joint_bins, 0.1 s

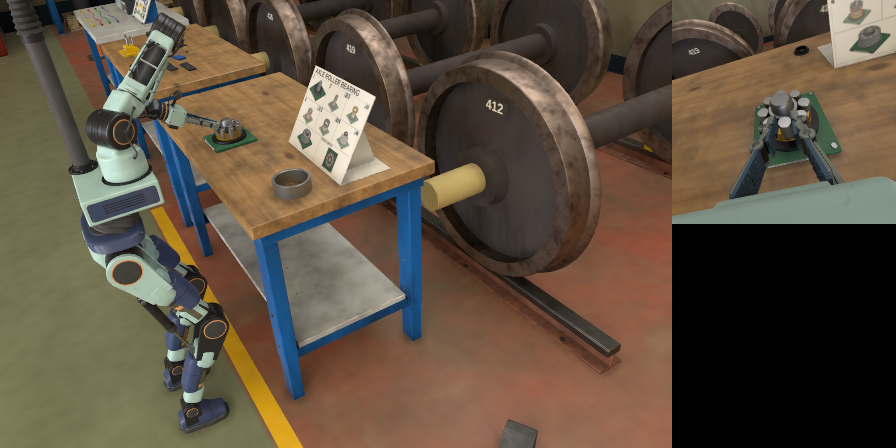R joints -29 55 48 123 65 -88 151, 405 371 935, 87 1 -50, 1 -100 0, 23. Torso joints 373. Base. Camera -61 -1634 1730, 35 76 -55, 87 -48 -9

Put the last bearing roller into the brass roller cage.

128 128 128 128 128 128 128 70 128 128 128 128
